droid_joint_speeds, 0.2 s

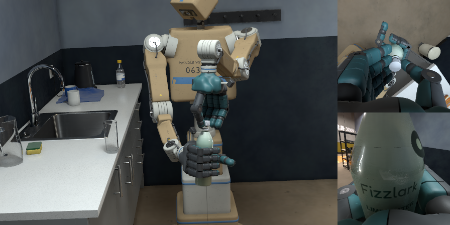R joints 34 -2 50 -62 28 144, 783 3 122, 81 58 8, 56 -81 15, 11, tips 0 -65 179, 43 -28 142, 14 -28 142, -14 -28 143, -43 -28 143. L joints 77 -4 49 12 -109 166, 693 -20 263, 17 -7 -98, 74 -65 17, 19, tips 0 30 180, 43 -15 184, 14 -15 184, -14 -15 184, -43 -15 184. Torso joints 627. Camera 2326 -108 772, -96 -3 -28, -2 100 -5

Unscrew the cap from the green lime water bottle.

[0.00, 0.00, 0.00, 0.00, 0.00, 0.00, 1.00, 0.000, 0.000, 0.000, 0.000, 0.000, 0.000, 0.000, 0.000, 0.000, 0.000, 0.000, 0.000, 0.000, 0.000, 0.000, 0.00, 0.00, 0.00, 0.00, 0.00, 0.00, 0.98, 0.000, 0.000, 0.000, 0.000, 0.000, 0.000, 0.000, 0.000, 0.000, 0.000, 0.000, 0.000, 0.000, 0.000, 0.000, 0.000]
